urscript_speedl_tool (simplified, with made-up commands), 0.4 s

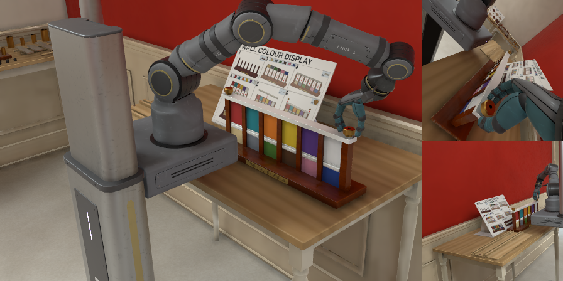R 311 489 1122, 1 100 0, -55 0 83, 35, tips 13 15 104, 20 63 105, 5 64 105. Base. Camera 1461, -2 41 91, 100 5 0

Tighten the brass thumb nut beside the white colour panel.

speedl(in_tool([0.000, -0.001, -0.001, -0.01, -0.01, -0.30]), a=5)
rq_move(143)
set_thumb([0.000, 0.000, 0.000])
set_index([0.000, 0.000, 0.000])
set_middle([0.000, 0.000, 0.000])
set_base([0.000, 0.000, 0.000])
